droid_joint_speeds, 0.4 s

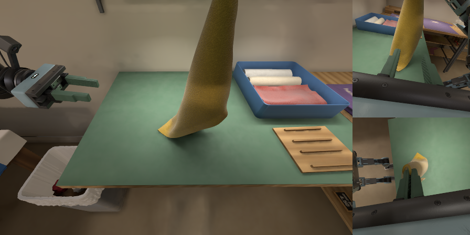R joints 150 21 -64 63 121 -109 -33, 511 -89 438, -4 50 -87, 100 9 0, 2. L joints 99 69 -61 103 159 -61 -79, 493 218 217, 0 -99 -14, -100 1 -5, 43. Torso joints 316. Base. Head 0 48. Camera 221 0 415, 67 0 -74, 0 -100 0

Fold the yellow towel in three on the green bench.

[0.15, -0.01, 0.05, -0.17, 0.01, -0.07, 0.11, 0.99, -0.14, -0.05, 0.15, 0.12, 0.02, 0.16, 0.15, 0.61, -0.003, 0.000, 0.000, 0.000, 0.00, 0.00]
